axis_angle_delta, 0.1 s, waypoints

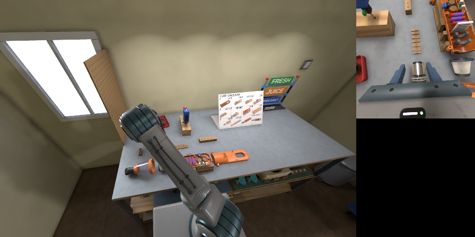R 553 163 875, 0 -57 -82, -100 1 0, 55. Base. Head -10 40. Camera 8 136 1528, 75 -13 -65, -17 -99 0

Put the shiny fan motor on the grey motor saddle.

position: -0.1 0.1 -0.3; rotation: 0.03 0.80 0.60 0.7
base: 0.0 0.0 0.0
head: -0.1 0.0
